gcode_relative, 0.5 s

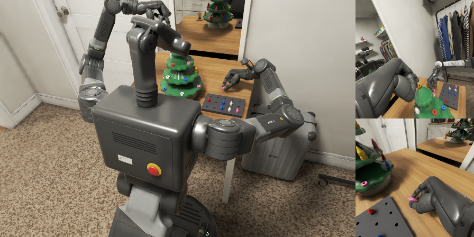R 593 -103 831, -38 51 -77, 80 59 -1, 2, tips 15 34 124, 16 58 125, 7 44 68, -9 40 60, -21 39 55. L 471 126 1176, 9 -58 -81, -69 55 -47, 0, tips 21 -44 80, 17 -48 125, 6 -44 74, -10 -40 66, -22 -39 60. Base. Camera -391 -315 1596, 64 32 -70, 39 -92 -7

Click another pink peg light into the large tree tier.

T1 G91 G1 X-14.0 Y-17.6 Z19.1 A-16.6 B-10.1 C-0.7 S0.0
T1 M100 (thumb) 0.5 2.5 -0.9
T1 M100 (index) 0.4 -1.6 -0.7
T1 M100 (ring) -0.7 1.6 -0.1
T1 M100 (little) -0.2 1.1 -0.3
